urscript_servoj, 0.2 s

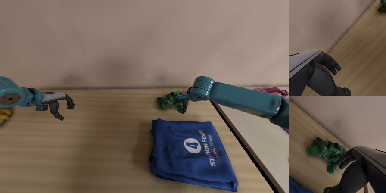R joints 86 43 -84 101 45 -75 71, 586 -204 918, 0 0 -100, 99 -15 0, 62, tips 15 9 124, 21 86 125, 4 86 125. L joints 57 74 -45 115 63 -66 32, 506 361 963, 0 0 -100, -99 12 0, 50, tips 15 -15 125, 21 -80 126, 4 -79 125. Torso joints 277. Base. Head 0 40. Camera 165 0 1342, 77 0 -64, 0 -100 0
servoj([1.4927, 0.7470, -1.4680, 1.7654, 0.7906, -1.3123, 1.2446]) # right
rq_move(90) # right
set_thumb([0.015, 0.009, 0.124]) # right
set_index([0.021, 0.086, 0.125]) # right
set_middle([0.004, 0.086, 0.125]) # right
servoj([0.9874, 1.2949, -0.7843, 2.0000, 1.1073, -1.1489, 0.5513]) # left
rq_move(123) # left
set_thumb([0.015, -0.015, 0.125]) # left
set_index([0.021, -0.080, 0.126]) # left
set_middle([0.004, -0.079, 0.125]) # left
set_torso([0.277])
set_base([0.000, 0.000, 0.0000])
set_head([-0.0013, 0.6982])

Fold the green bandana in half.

servoj([1.4741, 0.7113, -1.4662, 1.6658, 0.7628, -1.2910, 1.2579]) # right
rq_move(108) # right
set_thumb([0.015, 0.011, 0.124]) # right
set_index([0.022, 0.085, 0.125]) # right
set_middle([0.004, 0.085, 0.125]) # right
rq_move(121) # left
set_base([0.000, 0.000, 0.0002])
